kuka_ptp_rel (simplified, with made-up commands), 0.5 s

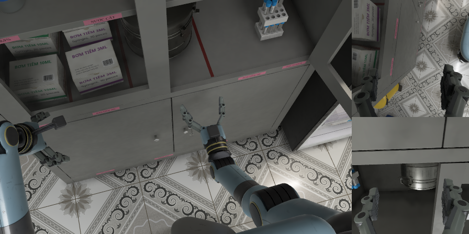R joints 19 -5 21 2 51 -7, 560 -178 738, 100 1 -1, -1 100 -1, 104. L joints 13 13 103 28 -95 101, 490 250 892, 30 -26 -92, -95 -11 -28, 104. Torso joints 518. Camera 82 20 1787, 39 -9 -91, -26 -97 -1

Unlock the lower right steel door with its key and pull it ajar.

R: PTP_REL {A1 -1.16, A2 -0.07, A3 3.32, A4 -0.19, A5 -1.42, A6 -0.01}
L: PTP_REL {A1 0.07, A2 0.13, A3 0.91, A4 0.11, A5 -0.14, A6 0.28}
SET_torso({t1 -45.2})
